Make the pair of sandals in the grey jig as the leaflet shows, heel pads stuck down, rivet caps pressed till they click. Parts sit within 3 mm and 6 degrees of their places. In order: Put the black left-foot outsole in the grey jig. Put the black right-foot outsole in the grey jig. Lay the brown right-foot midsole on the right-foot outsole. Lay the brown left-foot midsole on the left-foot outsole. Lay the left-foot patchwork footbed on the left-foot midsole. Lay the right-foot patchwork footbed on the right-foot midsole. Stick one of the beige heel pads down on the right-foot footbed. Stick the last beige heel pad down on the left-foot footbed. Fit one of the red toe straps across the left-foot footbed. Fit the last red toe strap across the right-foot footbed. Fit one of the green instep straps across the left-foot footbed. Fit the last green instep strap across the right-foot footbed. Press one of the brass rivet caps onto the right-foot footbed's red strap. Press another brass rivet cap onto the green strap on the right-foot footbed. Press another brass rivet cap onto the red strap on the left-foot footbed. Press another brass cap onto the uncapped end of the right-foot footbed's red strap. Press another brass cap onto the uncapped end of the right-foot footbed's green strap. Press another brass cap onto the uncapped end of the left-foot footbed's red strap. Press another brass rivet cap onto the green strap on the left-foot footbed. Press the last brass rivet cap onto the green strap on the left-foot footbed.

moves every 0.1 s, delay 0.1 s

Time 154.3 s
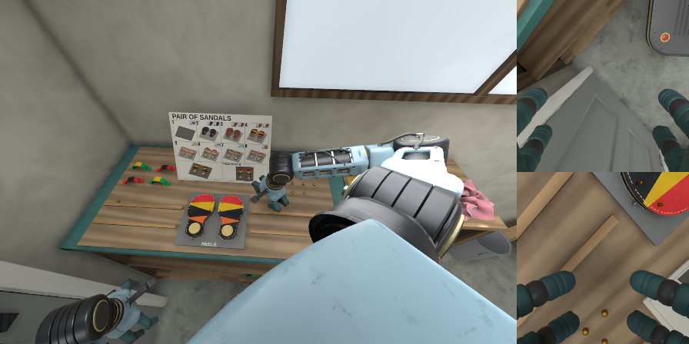C552 R508652337488598513434482573038t519473611i519527611m481527611r481474611e587576318 L420652254488598513566518427092t518554631i519446631m481445631r481554631e449619177 E458552

B500502496
B501505489
B501508481
B502511474
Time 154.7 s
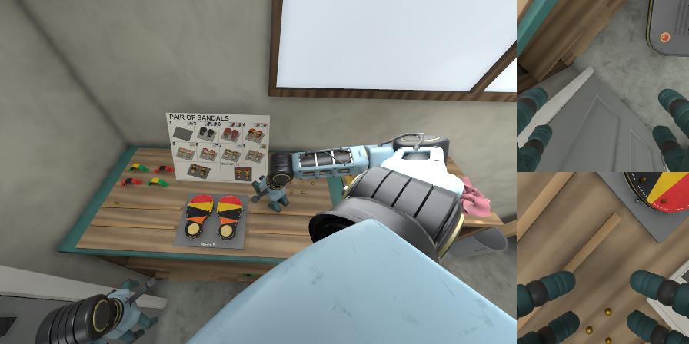C552 R508653337488598513434482573038t519473611i519527611m481527611r481474611e586576317 L420652254488598513566518427092t518554631i519446631m481445631r481554631e449619177 E458552

B502515466
B503519459
B504521452
B504523446
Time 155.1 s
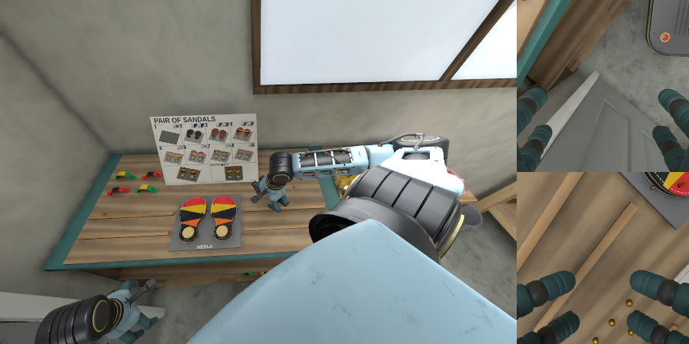C552 R508652337488598513434482573038t519473611i519527611m481527611r481474611e586576318 L419652254488598513566518427092t518554631i519446631m481445631r481554631e449619177 E458552

B505526440
R500499499 B505529435
B506530430
B506532427
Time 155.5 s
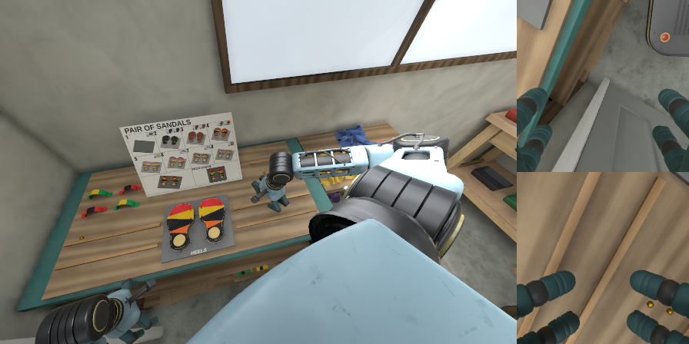C552 R508652337488598513434482573038t519473611i519527611m481527611r481474611e586576318 L420652254488598513566518427092t518554631i519446631m481445631r481554631e449619177 E458552

B507534424
B507535421
B507535418
B507535417
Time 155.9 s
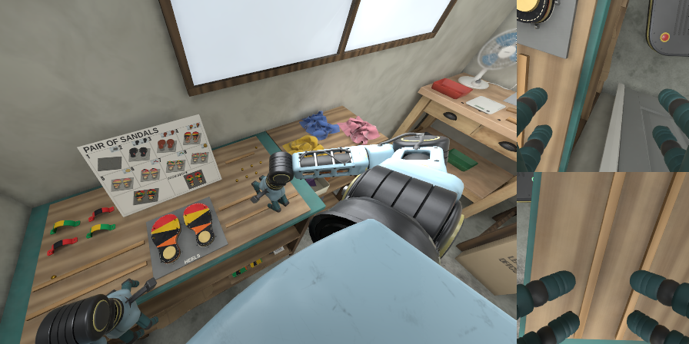C552 R508652337488598513434482573038t519473611i519527611m481527611r481474611e587576318 L420652254488598513566518427092t518554631i519446631m481445631r481554631e449619178 E458552

B508536418
B508536418
B507535419
B507534421
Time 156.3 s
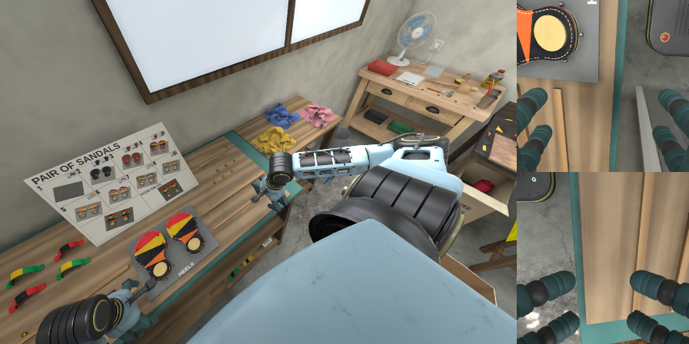C552 R508652337488598513434482573038t519473611i519527611m481527611r481474611e585576321 L420652254488598513566518427092t518554631i519446631m481445631r481554631e452619177 E458552

B507533424
B506532427
B505530431
B505528436
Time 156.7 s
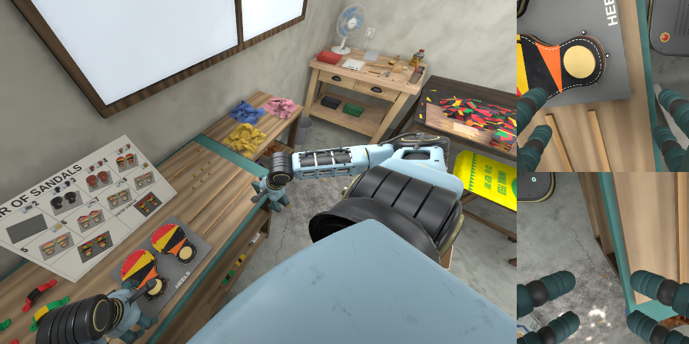C552 R508652337488598513434482573038t519473611i519527611m481527611r481474611e587576318 L420652254488598513566518427092t518554631i519446631m481445631r481554631e449619178 E458552

B505525442
B504523447
B504520453
B503517460
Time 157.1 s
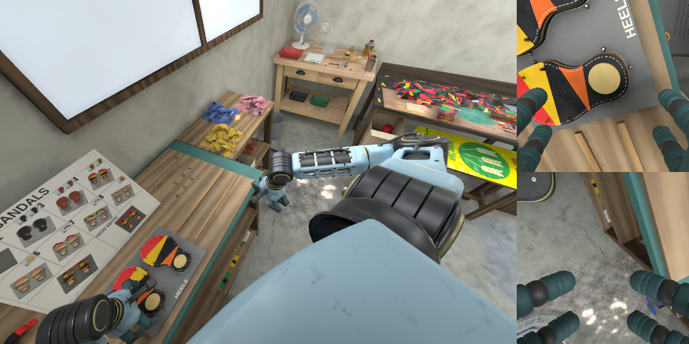C552 R508652337488598513434482573038t519473611i519527611m481527611r481474611e587576318 L420652254488598513566518427092t518554631i519446631m481445631r481554631e449619178 E458552

B502514468
B502511475
B501508483
B500504491
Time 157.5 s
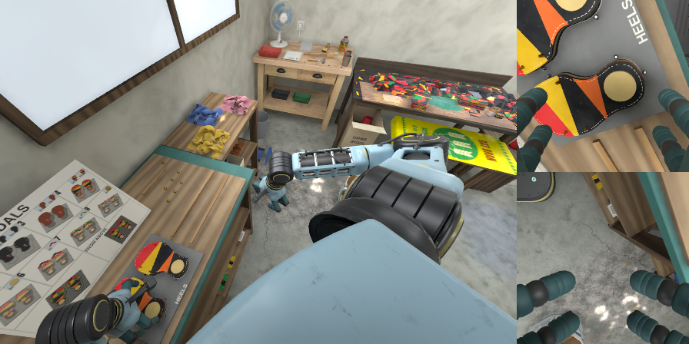C552 R508652337488598513434482573038t519473611i519527611m481527611r481474611e587576318 L420652254488598513566518427092t518554631i519446631m481445631r481554631e449619178 E458552

hold
hold
hold
hold
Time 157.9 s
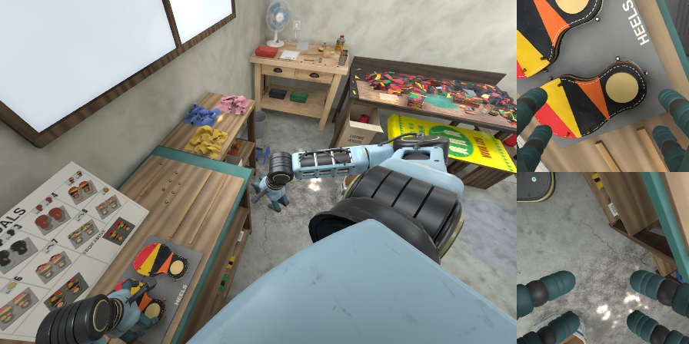C552 R508652337488598513434482573038t519473611i519527611m481527611r481474611e587576318 L420652254488598513566518427092t518554631i519446631m481445631r481554631e449619177 E458552

hold
hold
E511501
E534501
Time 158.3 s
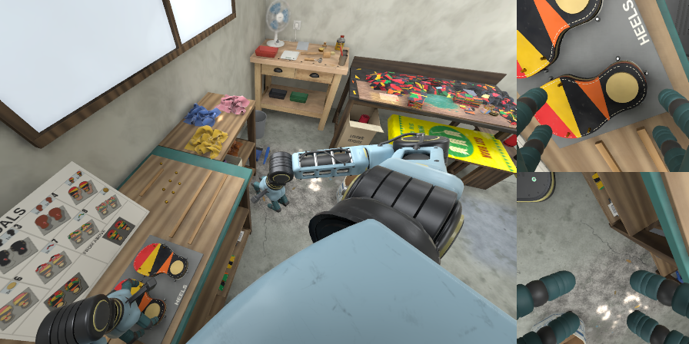C552 R509652337488598513435482573038t519473611i519527611m481527611r481474611e588576317 L420652255488598513566518427092t518554631i519446631m481445631r481554631e449619178 E458552

E564501
E595501
E621502
E642502
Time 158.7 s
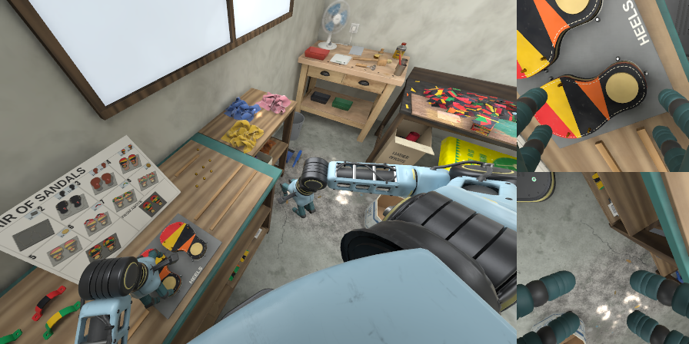C552 R545652327493598517464482592038t519473611i519527611m481527611r481474611e612576281 L433652281493598516536518408092t518554631i519446631m481445631r481554631e434619199 E478552

E654502
E658502
E654502
E641502
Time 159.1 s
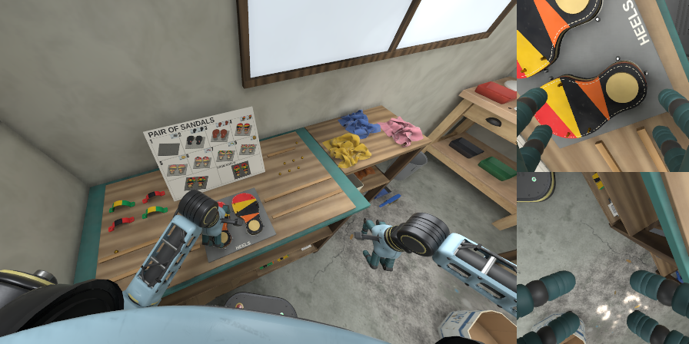C553 R591652285504598518521482596038t519473611i519527611m481527611r481474611e621576209 L473652310504598517479518404092t518554631i519446631m481445631r481554631e427619241 E512553

E620502
E592501
E559501
hold
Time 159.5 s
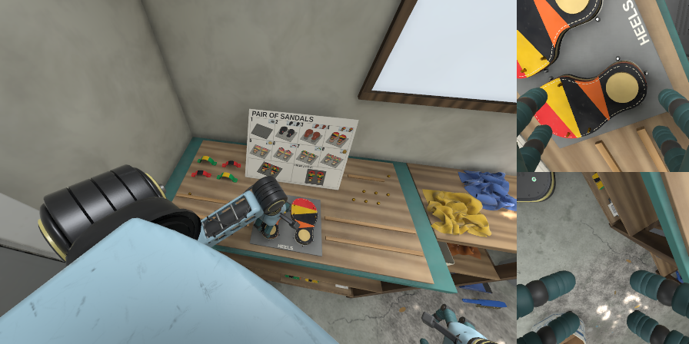C553 R606652230512598513567482572038t519473611i519527611m481527611r481474611e593576150 L517652312512598513433518428092t518554631i519446631m481445631r481554631e443619277 E543553

hold
hold
hold
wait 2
L498499501t500498500i500502500m500502500r500498500
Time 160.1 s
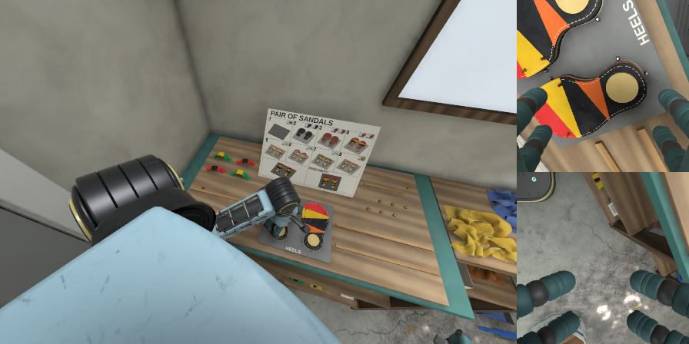C553 R606652226513598513570482569038t519473611i519527611m481527611r481474611e590575147 L520652311512598512430518431092t518554631i519446631m481445631r481554631e444619279 E546553

L495498507500498500500t500487500i500513500m500513500r500487500
L492497515499496500500
L486497529499494501500t500488500i500513500m500513500r500487500
L480497542498491501500t500488500i500513500m500512500r500488500
L473498553498488502500t500488500i500513500m500512500r500488500
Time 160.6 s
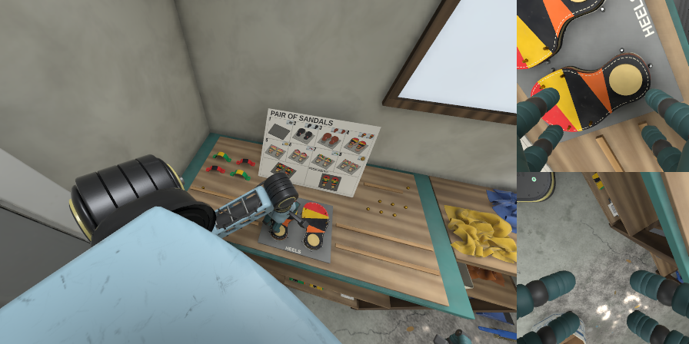C553 R606652226513598513570482569038t519473611i519527611m481527611r481474611e590575147 L518651317511599512433517428065t518540631i519459631m481458631r481541631e444619281 E546553

L468498560498486502500t500488500i500512500m500512500r500488500
L464498563498485502500t500490500i500512500m500512500r500488500
L461498564498484502500t500495500i500505500m500505500r500495500
L457498562498484502500t500496500i500505500m500505500r500495500
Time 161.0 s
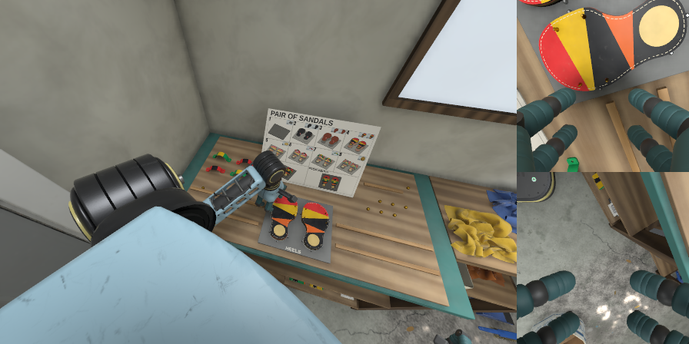C553 R606652226513598513570482569038t519473611i519527611m481527611r481474611e590575146 L508650336508599510444513418037t518526631i519473631m481472631r481528631e445618288 E546553

L454498559497484502500t500497499i500504499m500505499r500496499
L450499556497484502500t500490497i500515496m500516496r500484496
L447499553497484502500t500497499i500505499m500505499r500495499
L444500550498484502500t500492498i500513496m500513496r500487496
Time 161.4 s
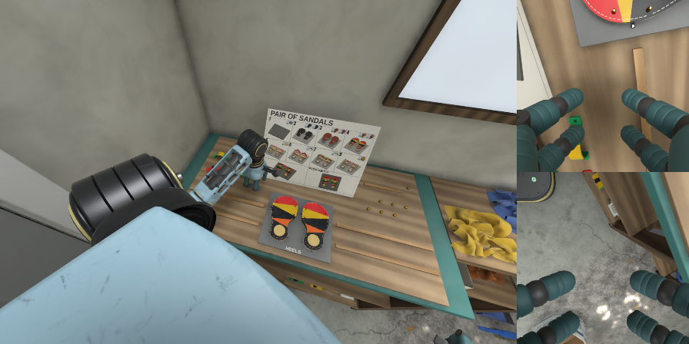C553 R606652226513598513570482569038t519473611i519527611m481527611r481474611e590575146 L494650354504600507459508409022t519519629i519481629m481481629r481519629e444616295 E546553

L441501547498484501500t500505502i500494502m500494502r500506502
L438502543498484501500
L435504539497484501500
L434506535497484501500
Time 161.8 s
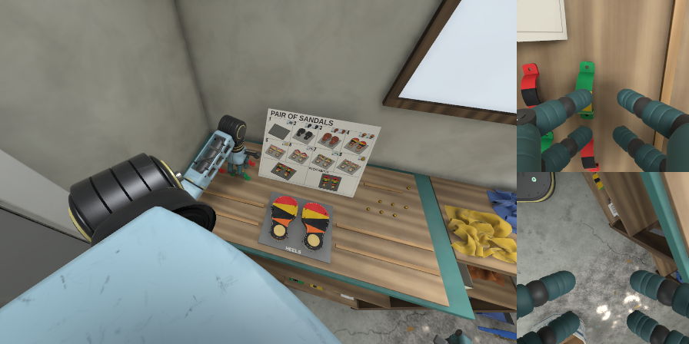C553 R606652226513598513570482569038t519473611i519527611m481527611r481474611e590575146 L475651369502600504475505403027t518522631i519480630m481479630r481521630e440613301 E546553

L434509532497485501500
L439514528498486502500
L447518523498488502500
L463520515499492501500
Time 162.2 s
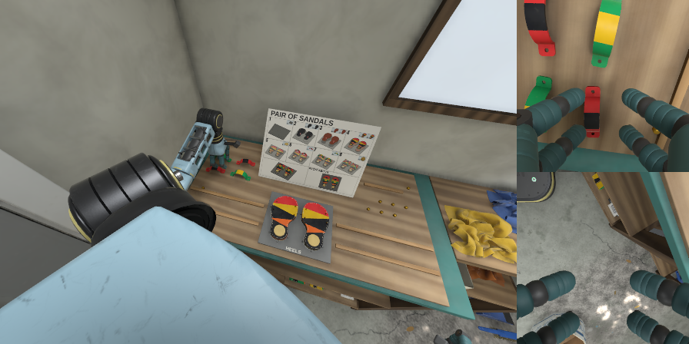C553 R606652226513598513570482569038t519473611i519527611m481527611r481474611e590575146 L456654379501600500491501400030t518523631i519477631m481477631r481523631e437609306 E546553

L478519509500495501500
L489514503
hold
L498503499
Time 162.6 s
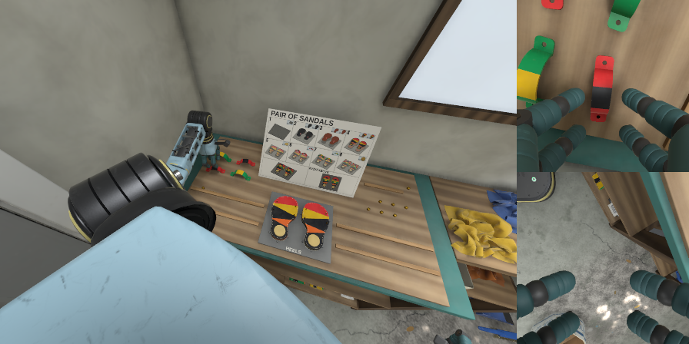C553 R606652226513598512570482569038t519473611i519527611m481527611r481474611e590575146 L448660383501600500497500400030t518523631i519477631m481477631r481523631e437608307 E546553

hold
hold
hold
L500502499500503500500
L500506500500505500500
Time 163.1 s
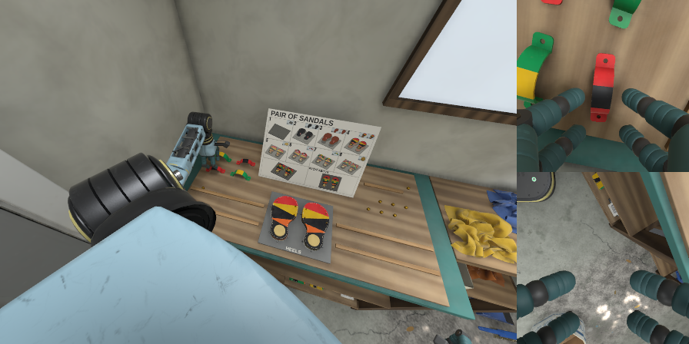C553 R606652226513598512570482569038t519473611i519527611m481527611r481474611e590575146 L448660383500600500497500400030t518523631i519477631m481477631r481523631e437608307 E546553

L499513500500508500500
L499520500500509500500
L499522500500507500500
L500520499
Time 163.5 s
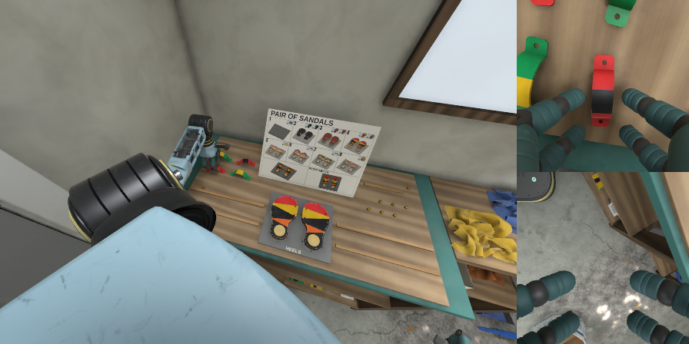C553 R606652226513598513570482569038t519473611i519527611m481527611r481474611e590575146 L448665383500600500489500401030t518523631i519477631m481477631r481523631e437608308 E546553

L500516499
L500512499
hold
hold
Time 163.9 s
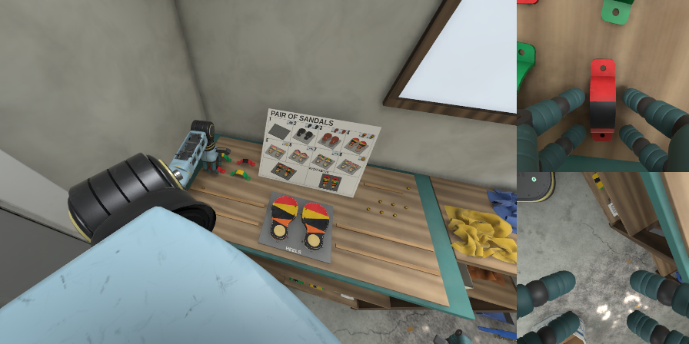C553 R606652226513598512570482569038t519473611i519527611m481527611r481474611e590575146 L448670383500600499487499401030t518523631i519477631m481477631r481523631e438608308 E546553

hold
hold
Lt500495500i500505500m500505500r500495500
hold
Lt500495500m500505500r500495500
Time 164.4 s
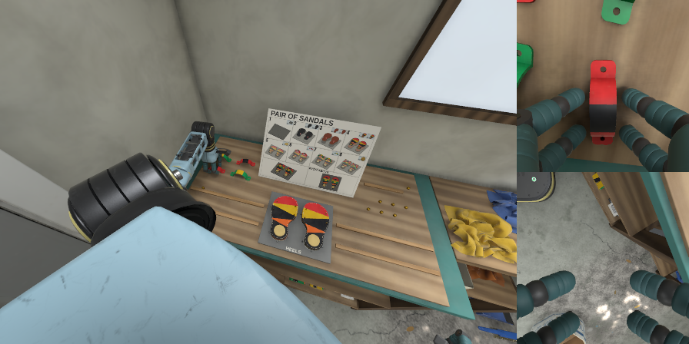C553 R606652226513598512570482569038t519473611i519527611m481527611r481474611e590575146 L448671383500600500487500401026t518521631i519479631m481479631r481521631e438608308 E546553

Lt500499500m500502500r500498500
Lt500497499i500504499m500504499r500496499
Lm500504499r500496499
Li500504499m500504499
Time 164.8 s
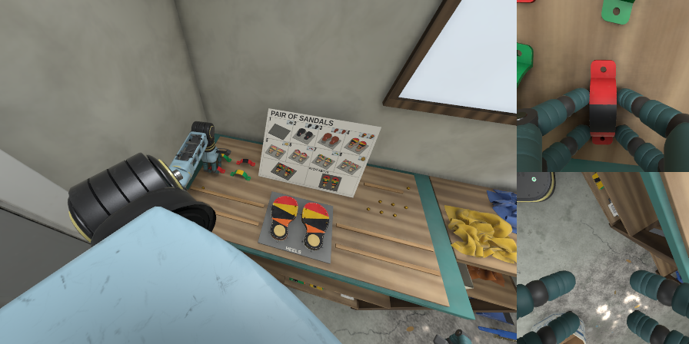C553 R606652226513598512570482569038t519473611i519527611m481527611r481474611e590575146 L448671383500600500487500401020t518518631i519482631m481482631r481518631e438608308 E546553

L499497499
L499494499
L500489499
L501484498
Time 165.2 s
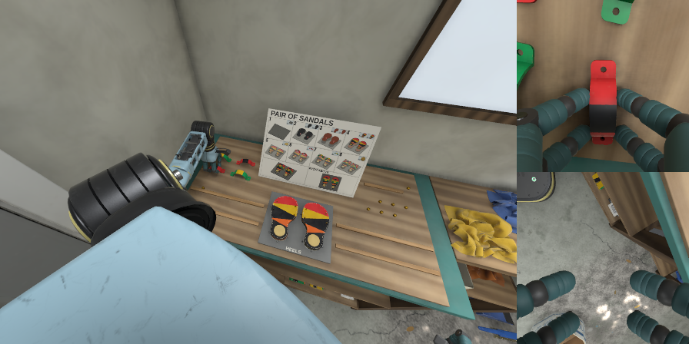C553 R606652226513598512570482569038t519473611i519527611m481527611r481474611e590575146 L448669383500600500487500401019t518518631i519482631m481482631r481518631e437608307 E546553

L506478495500501500500
L512473491
L525473484500502500500
L536476478
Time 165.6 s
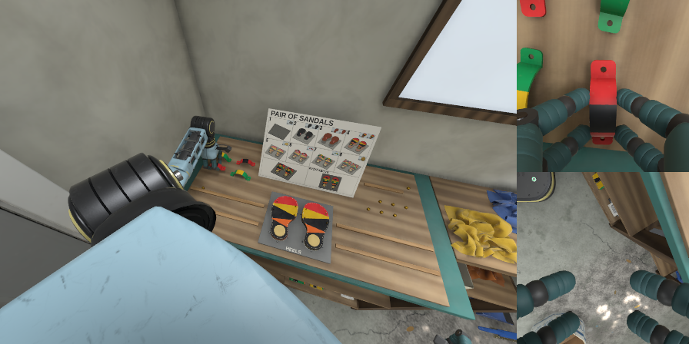C553 R606652226513598512570482569038t519473611i519527611m481527611r481474611e590575146 L451662381500600500486500401019t518518631i519482631m481482631r481518631e437609306 E546553

L545483472500502500500
L550489469500502500500
L552494467499503500500
L553497467499503500500
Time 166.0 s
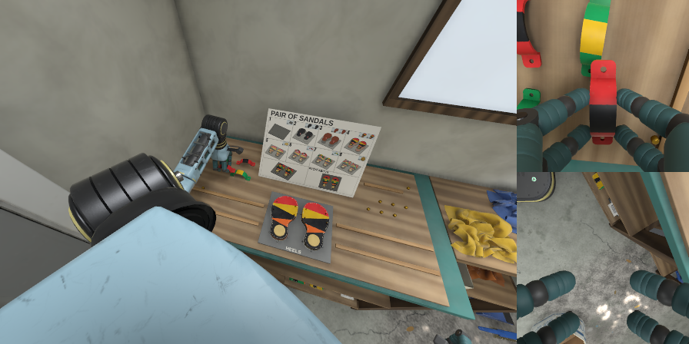C553 R606652226513598512570482569038t519473611i519527611m481527611r481474611e590575146 L466657372499600501483501401019t518518631i519482631m481482631r481518631e440612301 E546553

L553499467499503499500
L554500467500503499500
L554500467500503499500
L554500467500503499500
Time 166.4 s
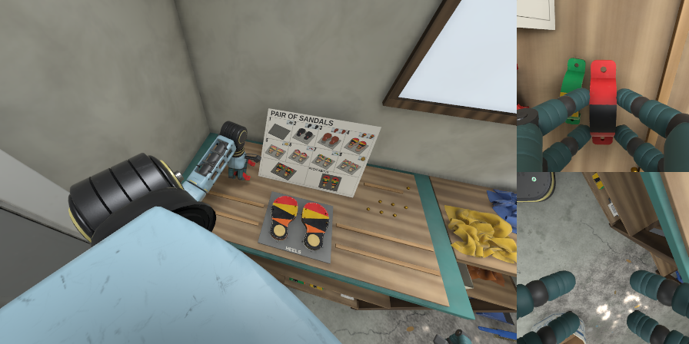C553 R606652226513598512570482569038t519473611i519527611m481527611r481474611e590575146 L481657363499600501480500402019t518518631i519482631m481482631r481518631e444615298 E546553

L553500467499503499500
L552500467499503500500
L553499467
L552500467500503499500
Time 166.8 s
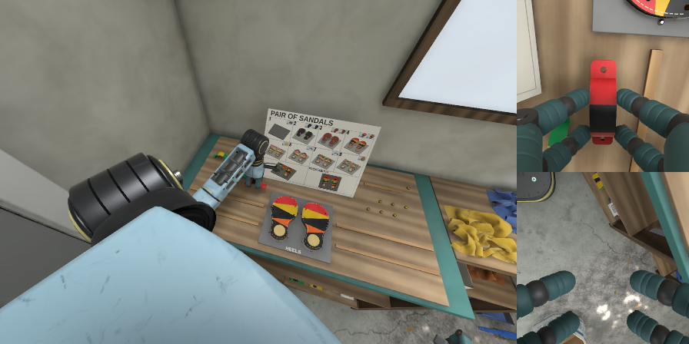C553 R606652226513598512570482569038t519473611i519527611m481527611r481474611e590575146 L500658352499600500477500403019t518518631i519482631m481482631r481518631e453618294 E546553

L552500467500503499500
L552501468500503499500
L550501469500503499500
L545503472
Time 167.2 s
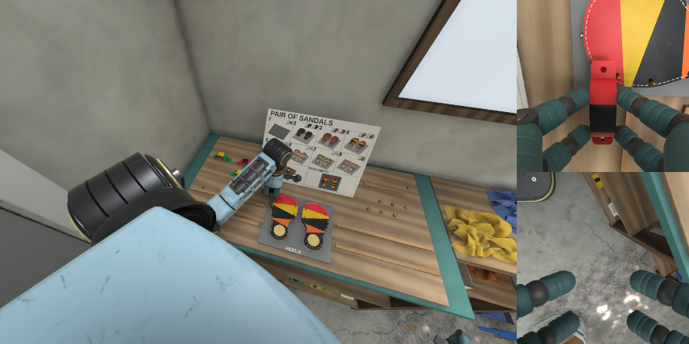C553 R606652226513598512570482569038t519473611i519527611m481527611r481474611e589575146 L517658342499600500474500403019t518518631i519482631m481482631r481518631e462619292 E546553

L534506479500502499500
L521509486
hold
hold
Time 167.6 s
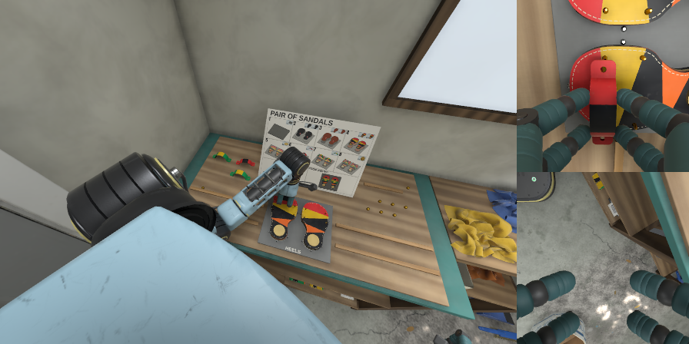C553 R606652226513598513570482569038t519473611i519527611m481527611r481474611e589575146 L526660336499600500472500404019t518518631i519482631m481482631r481518631e466619290 E546553

L500501499
hold
hold
L500503500
L500506500499500500500
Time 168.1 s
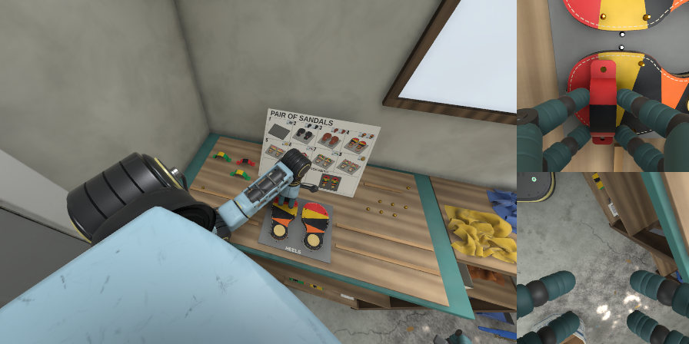C553 R606652226513598513570482569038t519473611i519527611m481527611r481474611e589575146 L526661336500600500472500404019t518518631i519482631m481482631r481518631e467619290 E546553

L500507500
L499507500
L499506500
L499506499
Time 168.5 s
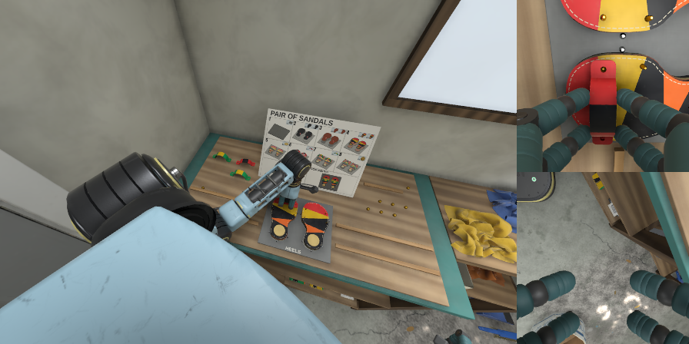C553 R606652226513598513570482569038t519473611i519527611m481527611r481474611e589575146 L527663336500600499472499404019t518518631i519482631m481482631r481518631e467619290 E546553

L499506499
L498506499
L498504500
hold
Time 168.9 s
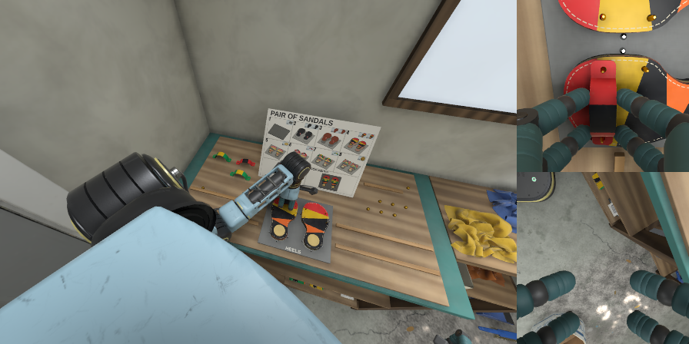C553 R606652226513598513570482569038t519473611i519527611m481527611r481474611e589575146 L527665336500600499472499404019t518518631i519482631m481482631r481518631e467619289 E546553

hold
Lt500499500i500503499m500503499r500497499
Li500501500m500501500r500499500
Lt500501500i500499500m500499500r500501500
Lt500503500i500496500m500496500r500503500
Lt500504500i500495500m500495500r500504500
Lr500504500
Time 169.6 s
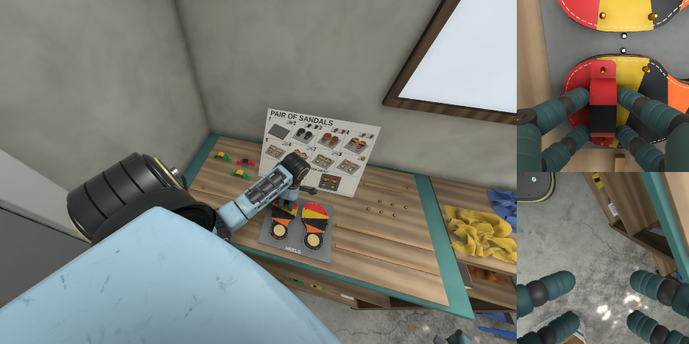C553 R606652226513598513570482569038t519473611i519527611m481527611r481474611e589575146 L527665336500600499472499404025t518521631i519480631m481479631r481520631e467619290 E546553

Lt500502500
Lt500502500r500502500
L499499500i500499500m500499500
L499495500
L499490501500501500500
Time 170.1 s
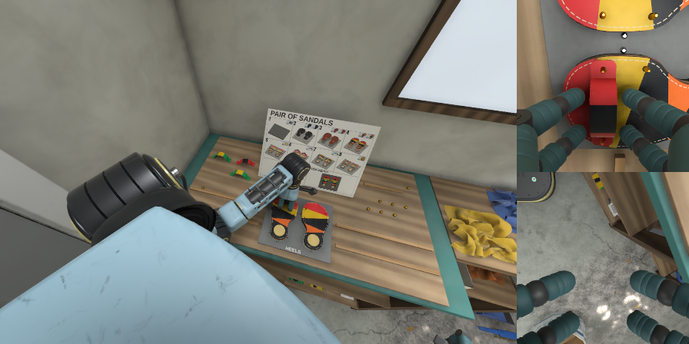C553 R606652226513598513570482569038t519473611i519527611m481527611r481474611e589575146 L527665336500600499472499404031t518523631i519477631m481477631r481523631e467619290 E546553

L496485504500507500500
L492483509500513500500
L487485515500522500500
L483488521500530500500
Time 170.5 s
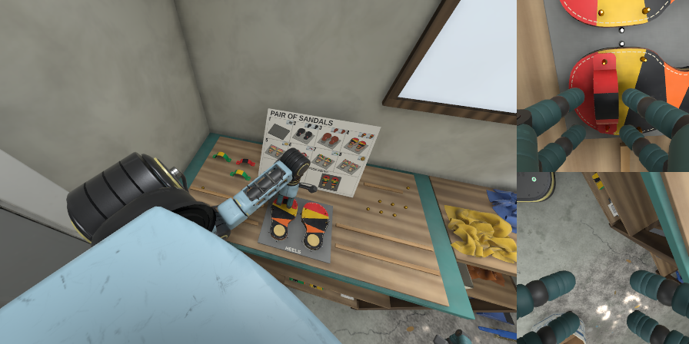C553 R606652226513598513570482569038t519473611i519527611m481527611r481474611e589575146 L525660338500600500461500408031t518524631i519477631m481477631r481523631e465619293 E546553

L479491526500537500500
L477493530500542500500
L475496532500545500500
L474497532500546500500
